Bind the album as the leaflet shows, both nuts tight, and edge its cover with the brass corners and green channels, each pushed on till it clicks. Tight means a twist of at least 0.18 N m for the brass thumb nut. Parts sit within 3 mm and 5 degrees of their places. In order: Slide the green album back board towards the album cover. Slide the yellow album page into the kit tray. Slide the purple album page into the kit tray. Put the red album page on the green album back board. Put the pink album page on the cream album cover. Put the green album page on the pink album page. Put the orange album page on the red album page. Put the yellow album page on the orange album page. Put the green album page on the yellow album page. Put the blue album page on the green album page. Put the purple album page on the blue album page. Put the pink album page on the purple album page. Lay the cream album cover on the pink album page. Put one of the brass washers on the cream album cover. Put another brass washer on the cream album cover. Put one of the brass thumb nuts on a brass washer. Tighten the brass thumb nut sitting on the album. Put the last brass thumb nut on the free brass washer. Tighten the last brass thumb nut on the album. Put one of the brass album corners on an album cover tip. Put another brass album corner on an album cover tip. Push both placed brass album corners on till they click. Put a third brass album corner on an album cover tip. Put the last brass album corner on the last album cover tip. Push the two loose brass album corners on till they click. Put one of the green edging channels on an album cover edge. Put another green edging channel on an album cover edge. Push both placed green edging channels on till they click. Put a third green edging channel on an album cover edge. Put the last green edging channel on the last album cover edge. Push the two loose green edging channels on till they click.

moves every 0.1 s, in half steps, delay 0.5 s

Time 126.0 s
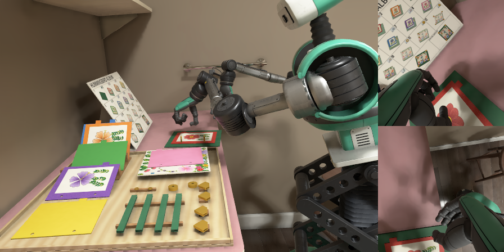C515 R523579591439562451549578539017t515531624i521563625m504563625r488563622l473565610e621554612 L493585568498600501593502463018t517476607i517430608m507457574r490460566l478461559e531557475

R498502499500498500500t500497501i500503500m500503500r500503500l500503500 Lt500499500i500501500
R494494494501488503500t500492501i500508500m500508500r500509500l500509500 Lt500497499i500503499m500500499
R487486488504474508500t500491500i500509500m500509500r500510500l500509500 Lt500499500i500501500m499500500
R483484482506464508500m500507500l500507500
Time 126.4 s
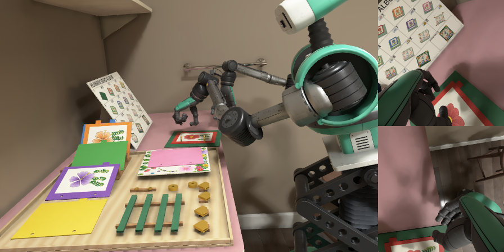C515 R524577591438561451548579538017t515531624i521563625m504563625r488563622l473565610e621555612 L494584568497600501593504463018t517476607i517430608m507457574r490460566l478461559e534561477

R481482481506462508500
R481482481503462509500
R483484482503462509500 L499498497
R483482482505464510500 L483470482503496499500e478482485
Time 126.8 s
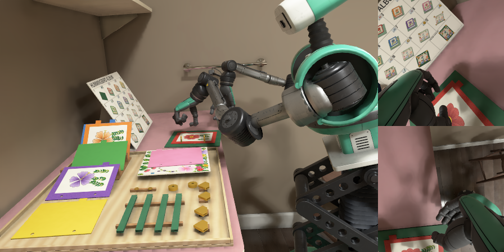C515 R522576589442561446542579544029t515525625i521569625m504569625r488570622l473572610e619555612 L494584568497600501593504463015t517475606i517432608m506457574r490460566l478461559e534561476

R481482481505464510500 L461438463505494497500e452454466
R479482479506464508500 L447420450508492496500e442436452
R481482479506464508500e474484502 L442418444509490497500e447432448
R483484480505464510500e478480504 L439422441509490497500e461444452
